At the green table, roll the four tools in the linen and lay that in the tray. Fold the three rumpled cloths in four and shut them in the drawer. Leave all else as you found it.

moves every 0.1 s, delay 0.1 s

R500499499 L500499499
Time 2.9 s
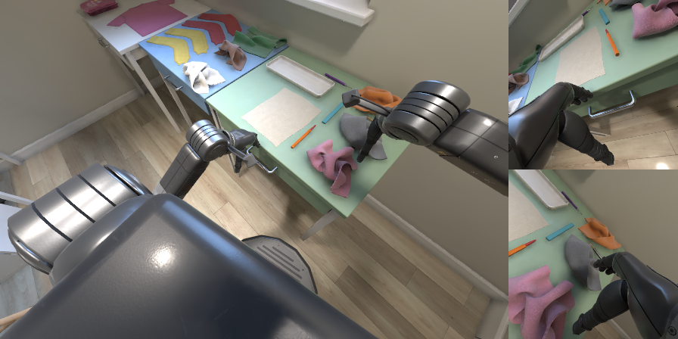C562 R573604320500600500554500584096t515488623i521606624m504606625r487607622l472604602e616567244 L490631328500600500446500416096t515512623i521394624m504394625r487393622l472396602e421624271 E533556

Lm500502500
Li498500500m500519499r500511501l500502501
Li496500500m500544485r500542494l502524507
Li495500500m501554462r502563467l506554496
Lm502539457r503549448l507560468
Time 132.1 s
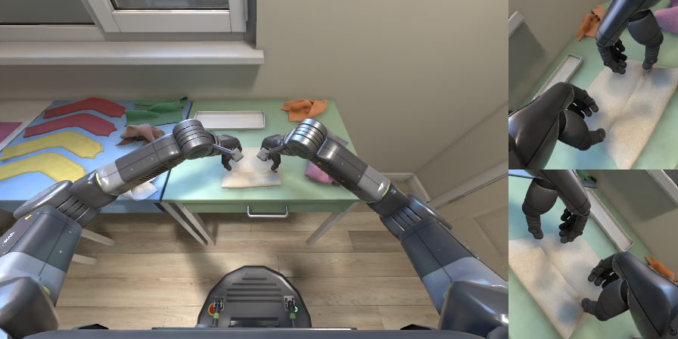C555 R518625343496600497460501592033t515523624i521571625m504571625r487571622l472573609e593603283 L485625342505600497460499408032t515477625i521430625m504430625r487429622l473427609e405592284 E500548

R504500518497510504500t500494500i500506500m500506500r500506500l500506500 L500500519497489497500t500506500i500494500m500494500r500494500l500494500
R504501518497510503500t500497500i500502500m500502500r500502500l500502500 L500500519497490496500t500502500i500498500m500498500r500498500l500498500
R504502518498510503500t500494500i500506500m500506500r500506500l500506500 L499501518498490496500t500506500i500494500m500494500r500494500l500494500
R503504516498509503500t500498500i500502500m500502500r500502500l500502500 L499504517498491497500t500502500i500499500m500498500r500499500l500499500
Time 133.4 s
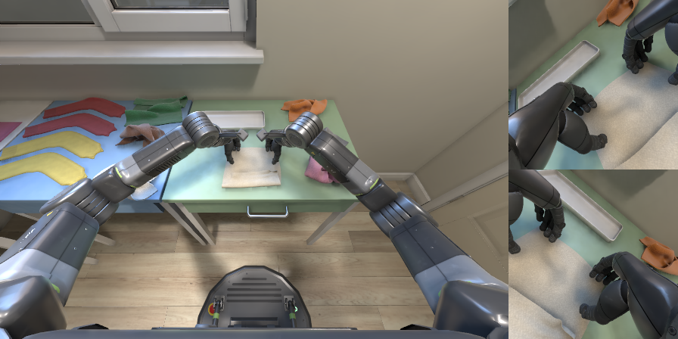C555 R520630353487599492479505598050t515514624i521579625m504579625r487580622l472581609e589604284 L485631353513599493480495402049t515485625i521421625m504420625r487420622l472418609e411595286 E500548

R499501501 L500500501
R499501501502500500500 L501501501501500501500
R499501500 L501501501502500501500
R500501500 L501501500
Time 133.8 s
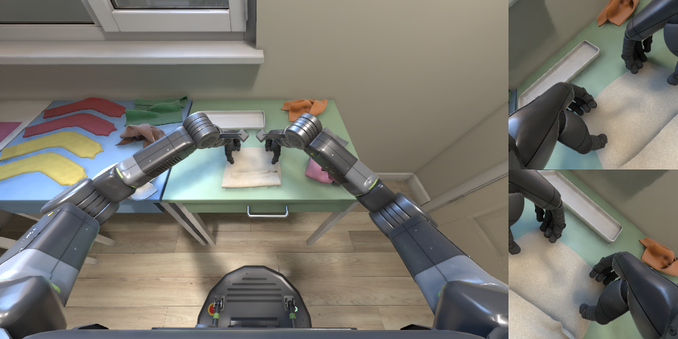C555 R519631354487599494479503598050t515514624i521579625m504579625r487580622l472581609e589605283 L485631354512599494480497402049t515485625i521421625m504420625r487420622l472418609e411595286 E500548

R500501500501500499500 L501501500
R500500500
hold
hold
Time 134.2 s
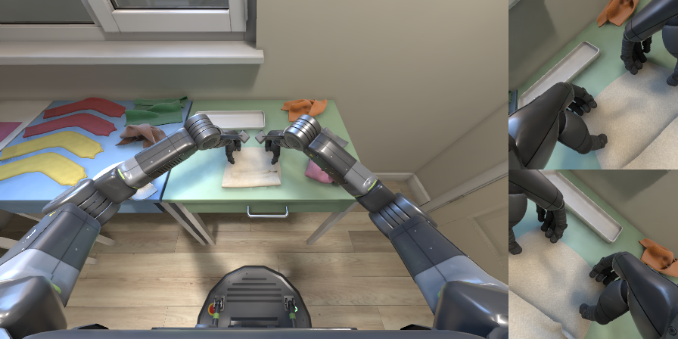C555 R519632354488599495479502598050t515514624i521579625m504579625r487580622l472581609e589605283 L486632354512599495480497402049t515485625i521421625m504421625r487420622l472418609e412595286 E500548

hold
R500500499 L500500499
R500501499 L500501499
R500502499 L500502499
R500503499 L500502499500500501500
Rm500502501 L500502499
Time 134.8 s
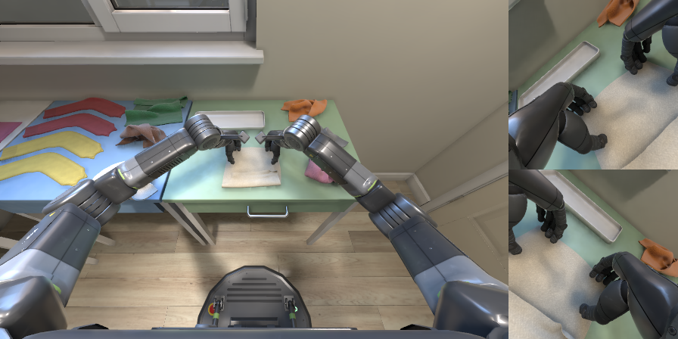C555 R519632355488599496479502598050t515514624i521579625m504579625r487580622l472581609e588605283 L486632355512599495480498402049t515485625i521421625m504421625r487420622l472418609e412595286 E500548

L500502499m501499501
hold
hold
Rt501503500i500499500m500501501r500495500l501496500 Lt500497499i500501500m500500501r500505500l500504500
R499502498t501508500i500496500m500499501r500494500l501495500 L501502497t500492499i500503500m500501500r500506500l500506500
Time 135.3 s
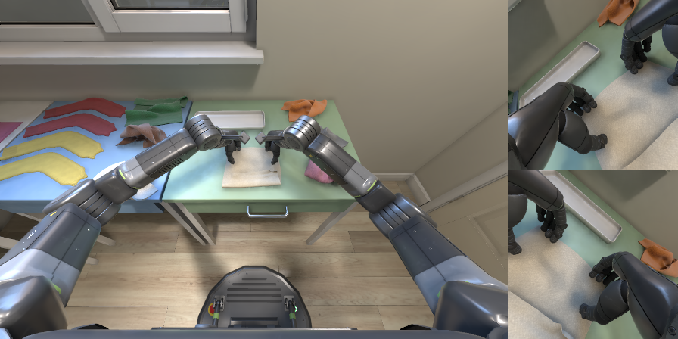C555 R519632355488599496479501598049t515515624i521579625m504578625r487579622l472580609e589605284 L485632355511599496480498402048t515485624i521421625m505422625r487421622l472419609e412595286 E500548

R499502497t501510499i500495499m500498500l500495500 Lt501489499i500505500m500502500
R499503496t501511499i500494499m500497500r500496500l500497500 L501502496t501490499i500506500m500503500r500503500l500503500
R500502496t500507499i500495499m500496500r500496500l500496500 L500502496m500503500r500503500l500503500
R500502496t500506499i500495500m500496500r500496500 L500502495t500494499i500505499m500505500r500504500l500504500
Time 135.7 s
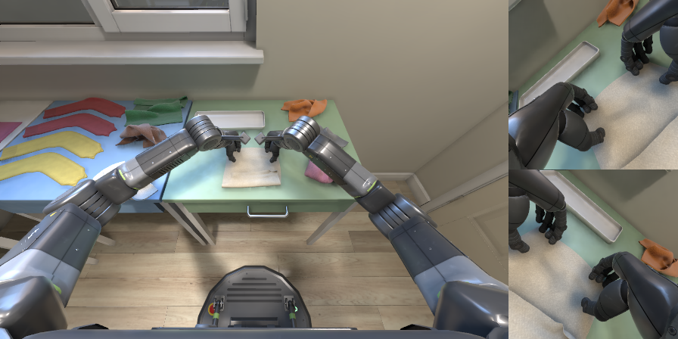C555 R519632354488599496479501598032t516527623i521572624m504576624r487572622l473574609e589605283 L486632354511599496480498402032t516473623i521427625m504424624r487427622l472425609e412596286 E500548

R500502496m500496500r500496500l500496500 L500502496r500504500l500504500
R500502496t499493501i500502501m500499501r500502500l500502500 L501502496t499507501i500499500m499502501r500498500l500498500
R500502496t499493502i500501501m500498502r500502500l500501500 L501502496t499507502i500499501m499502501r500499500l500499500
R500503496 L501503495t500501501m500499501r500502500l500502500
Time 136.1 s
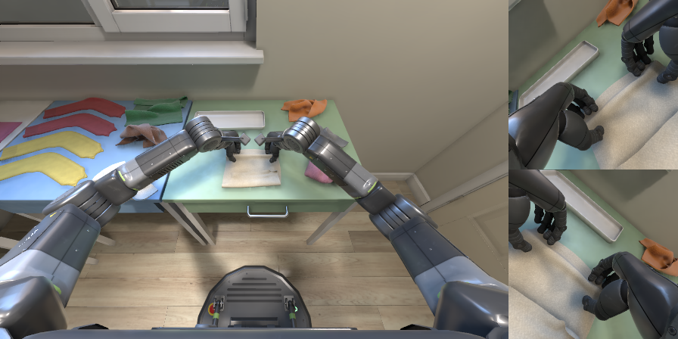C555 R519632353488599496479501598033t515524624i521571625m504572624r487572622l472574609e589605283 L486632353511599496480498402033t515476624i521428625m504428624r487428622l472426610e411596286 E500548

R500503496t500500501i500498500m500497501r500499500l500498500 Lt501492499i500503500m500500501
R500503496t500505499i500497499m500500501r500494500l500495500 L500503496t501488497i500505499m500501500r500503500l500503500
R500503496t501510498i500495499m500499500l500495500 L500503496t500492498r500502500l500502500
R500503496t501512497i500494499m500499500l500496500 L500503495t500495499i500503499m500502500
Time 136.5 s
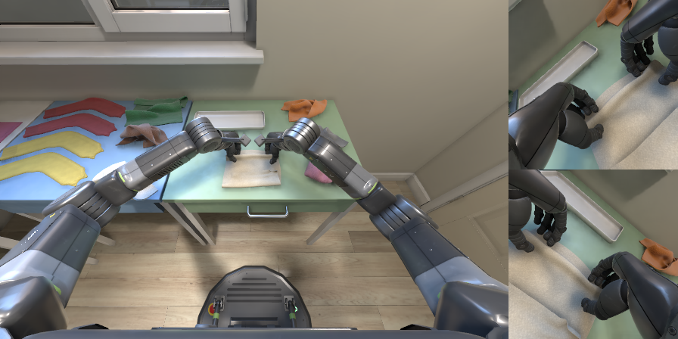C555 R518632353488599496479501598027t515527624i521568625m504570624r487567622l472569609e589606283 L486632353511599496480498402020t516466622i521433624m504428624r487432622l472430610e411596285 E500548

R500503496t501507499i500496500r500498500 Lt500499500i500501500r500501500l500501500
R500502496t500505499i500497499m500498500r500498500l500498500 L500503496t500497500i500502500m500502501r500501500l501502500
R500502496t500502500i500499500l500498500 L501503496r500502500
R500502496t500503500i500498500m500498501r500498500l500498500 L501502496i500502500m500502501
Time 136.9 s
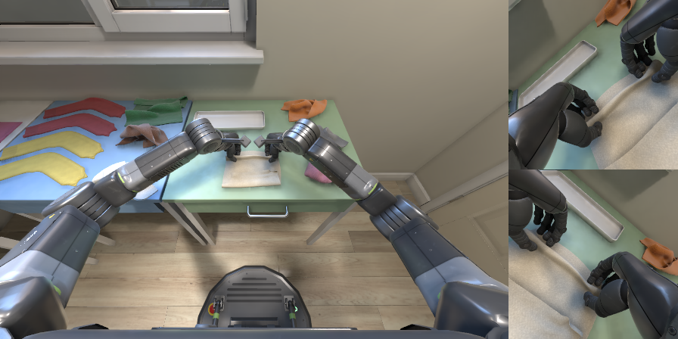C555 R518632352488599496479502598015t516536622i521563624m504568624r487564621l472566609e589606282 L486632352511599496480498402015t516463622i521435624m504431624r487433622l473432610e411596285 E500548

Rt500501500 L501503496t500498500i500502500r500502500l500502500
R500502497t500503500i500497500m500498501r500498500l500498500 L500503496t500498500i500503500m500502501r500502500l500502500
R500502496t500501500r500498500l500498500 L500503495t500498500r500502500l500502500
Rt500503499i500497499m500498500r500498500l500498500 Lt500497499m500502500r500502500l500502500
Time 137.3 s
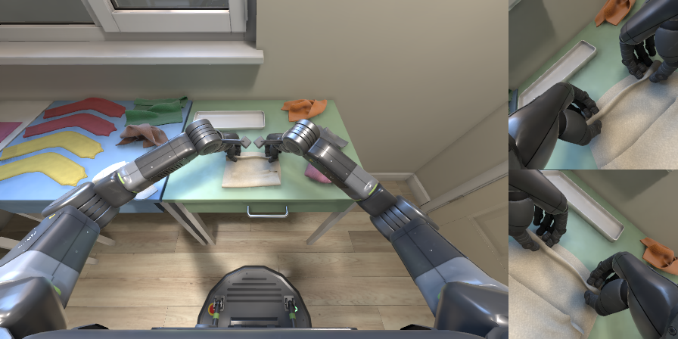C555 R518632351488599496479502598010t516538622i521561624m504565624r487562621l472564609e589606282 L486632351511599496480498402010t516461622i521438624m504434624r487436622l473434610e411597285 E500548

R500502497t500503499i500497499m500498500r500498500l500498500 L500502496i500502499r500502500l500503500
Rt500503499 Li500502500m500501501r500502500
Lt500499500
R501501498m500500501r500499501l500499500 L500502498
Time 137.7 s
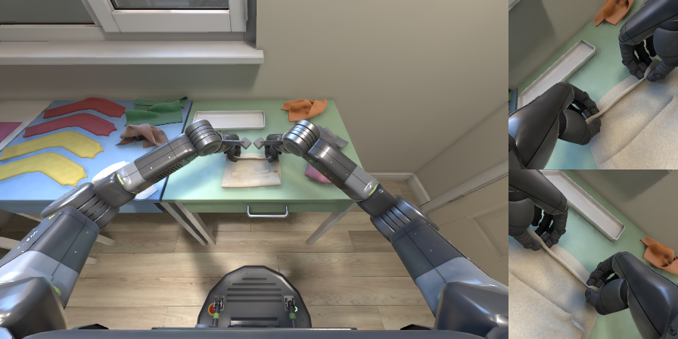C555 R518632350488599496479502598004t516541621i521558623m504563623r487560621l472562609e589606282 L486632350511599496480498402005t516458621i521440624m504436624r487438621l473437610e411597285 E500548

Rt500501500 Lt500499500i500501500m500501501r500501500
Rt500502500i500499500m500499501 Lt500497499i500502499m500501500l500501500
Rt500504499i500498500l501499500 Lt500496499i500503499m500501500r500501500
R500501498i500497500m500499500 L500502498t500496499m500501500r500501500l500501500
Rt500504499m500499500r500499500l500498500
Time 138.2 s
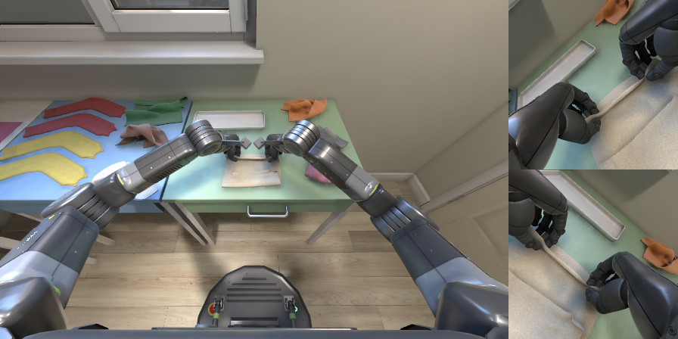C555 R518632350488599496479502598001t516543621i521557624m504561624r487558622l472561609e590606282 L486633350511599496480498402001t516456621i521441624m504438623r487440621l473438610e411597285 E500548

Ri500497499m500499500 L500501497t500497499l500501500
R501501498i500496499m500499500r500499500l500498500 Li500503500m500500501r500501500
Rt500504499m500499500r500499500 Lt500497499
L500501498l500501500
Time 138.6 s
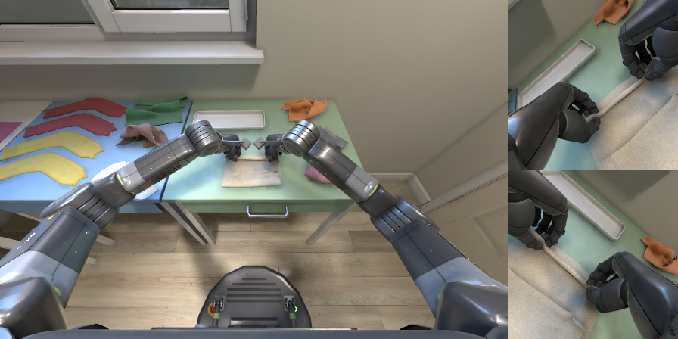C555 R518632350488599495479502598000t516544621i521557624m504560623r488557621l472559609e590606282 L486633350511599496480498402000t516455621i521442624m504439623r487441621l472439609e411597284 E500548

Rm500499501l500499500 Lt500496499i499503499m500501501r500501500
R500500498i499495499r500499500 Ll500501500
Rt500505498m500499500l500499500 L500501498i500504499l500501500
Ri499494498m500499500l500499500 Lt501495499r500501500l500502500
Rm500499500r500499500l500499500
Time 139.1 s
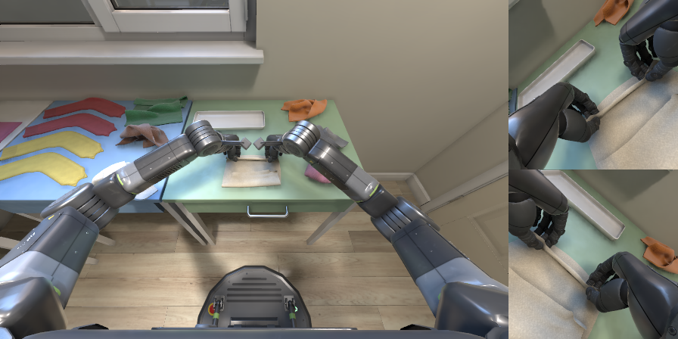C555 R518632349488599495479502598000t516544622i521556625m505558624r488555621l472557609e590606282 L486632350511599496480498402000t516455622i521441625m504440624r487443621l472441609e411597284 E500548

L500501498i499505498m500501500r500501500
Lt500495498i499506498r500501500l500501500
hold
L500501498m500501500
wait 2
R501497498501500500500 L500498498500500500500
R501493497 L500494497501500499500
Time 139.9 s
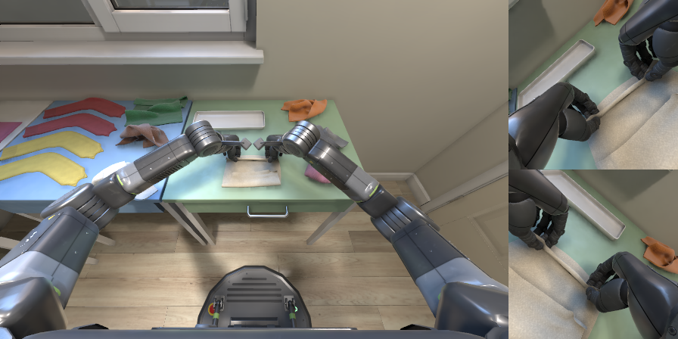C555 R518632349488599496479502598000t516544621i520557625m505558624r488554621l472557609e590606281 L486632349511599495480498402000t516454622i521441625m504441624r487444621l472442609e410597284 E500548

R500489496502499500500 L500489496502500499500
R500485495503497500500 L500485494503500499500t500497499i500505499r500501500
R500485493503497500500 L500484492503501500500t500501500i500503499m500500501
R500485492503497500500 L500485491504501500500t500502501m500499501
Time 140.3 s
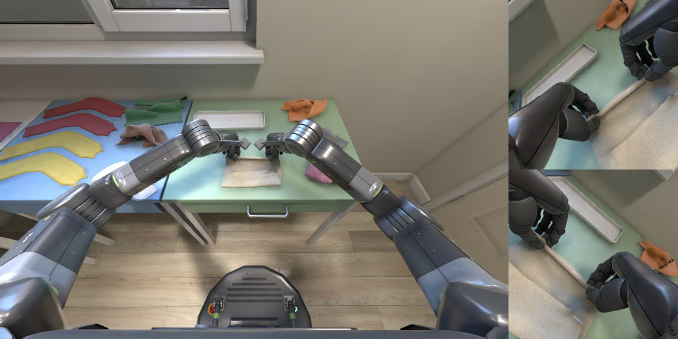C555 R518627347488599499476499597000t516544621i520556625m504558624r488554621l472557609e592605281 L486628347512599499479501402000t516455622i521442625m504441624r487444621l472442609e409596283 E500548

R499486491503496500500 L499486490504501500500l500501500
R500486490503496500500 L499486489504501500500i500501500
R500487489503496501500 L500487488504502500500i500501500
R500488488503496501500 L500489487504502500500m500501500
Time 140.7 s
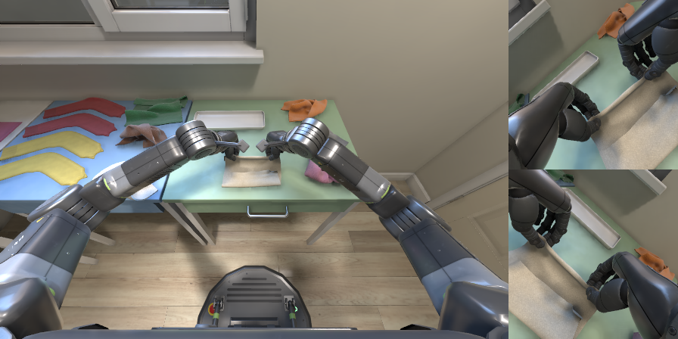C555 R518622344488599502471494596000t516544621i520556625m504558624r488554621l472557609e594604281 L486622344512599504477507403001t516457623i521443625m504440625r487445621l472443609e406595282 E500548

R500490486503496501500 L500491486504502500500t500499500
R500492485503496501500e505503494 L500492485504502500500
R499493485503496501500e505504493 L500493484503502499500r500501501
R499495485503496501500 L499495484503502499500i500502500
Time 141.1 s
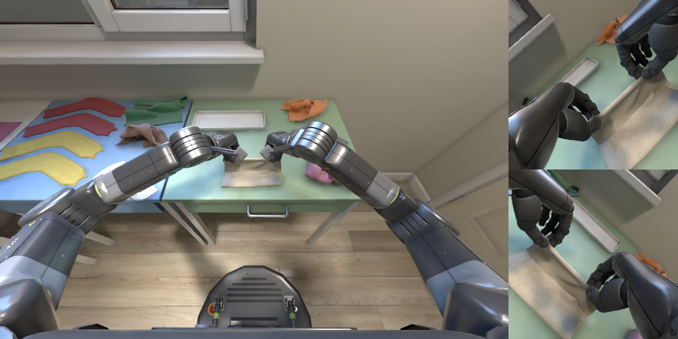C555 R518619339486599506466490593000t516544621i520556625m504558624r488554621l472557609e597605279 L486619338513599509475512404000t516457623i521443625m504441625r487445621l472443609e403595280 E500548

R500496484503496501500 L499496484504503500500r500501500l500501500
R500498483503496501500 L500498483504503500500t500498500
R500499484503495501500 L500499483504502500500t500498499r500501500
R500502484503495501500 L500501483504502499500i500502499m500501500
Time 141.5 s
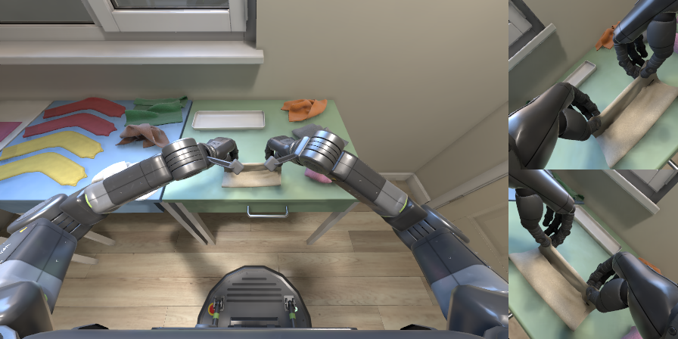C555 R518618333485598509460485591000t516544621i520556625m504558624r488554621l472557609e601605275 L486618332514598514472518406000t516457623i521443625m504441625r487446622l472444609e400597276 E500548

R500503485503495502500t501506498 L499504483505502500500t500497499e491502489
R500505484503496502500 L499505484505502499500
R500505486503496502500 L500505485504501499500
R500508486503496502500m500499500 L500507485504501499500
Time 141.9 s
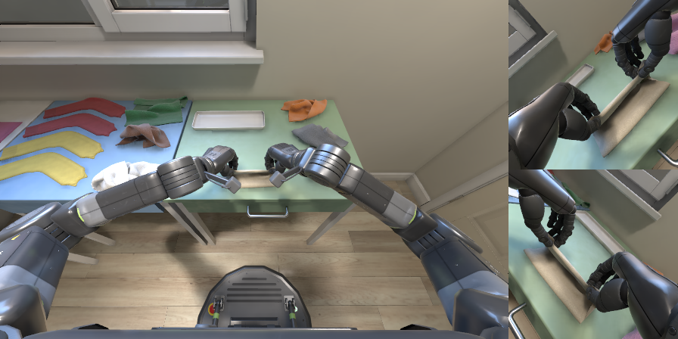C555 R517620327482598512455480587000t516544622i520557625m504558624r488554621l472557609e605607270 L486620326515597520470524408000t516456623i521443625m504442625r487446622l472444609e397598272 E500548

R500508487504496502500l500499500 L500508486504501499500
R500509487504496502500 L500509486503501499500
R500508488503496502500 L500509488503501500500
R501508490502496501500 L500508490502501499500
